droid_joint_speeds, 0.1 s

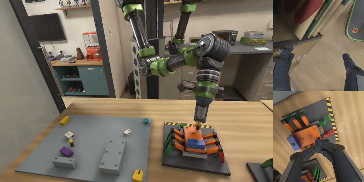R joints -6 21 98 -31 -96 -131, 602 -220 980, -3 5 -100, -60 80 5, 0, tips 0 1 141, 12 -1 144, -12 -1 144. L joints 0 -25 117 0 -107 0, 330 221 798, 42 0 -91, -91 0 -42, 126, tips 0 75 145, 12 -74 147, -12 -74 147. Torso joints 672. Base. Camera 841 -559 1312, -80 35 -48, 44 89 -8

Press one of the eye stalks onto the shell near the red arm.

[0.00, -0.02, -0.04, 0.00, 0.06, 0.04, 1.00, 0.000, -0.068, 0.040, 0.000, 0.047, 0.033, 0.000, 0.045, 0.034, 0.00, 0.00, 0.00, 0.00, 0.00, 0.00, 0.00, 0.000, 0.000, 0.000, 0.000, 0.000, 0.000, 0.000, 0.000, 0.000, 0.000, 0.000, 0.000, 0.00]
